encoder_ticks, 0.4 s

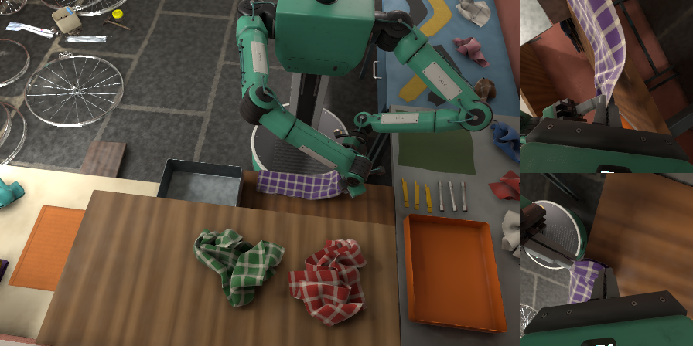R joints 93 -8 -112 68 -69 72 -49, 556 162 70, -14 2 -99, 86 50 -11, 3. L joints 70 50 -125 134 -37 -78 -15, 477 160 60, 93 -26 -27, -5 62 -78, 3. Torso joints 582. Base. Camera 1162 -67 1277, -46 -7 -88, -13 99 -1
3110,1955,774,2820,1259,2865,1490,3,2840,2617,623,3570,1631,1165,1877,3,582,0,0,2048

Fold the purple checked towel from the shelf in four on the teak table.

3111,1981,808,2815,1282,2924,1303,3,2897,2611,641,3613,1748,1195,1656,5,582,0,0,2048
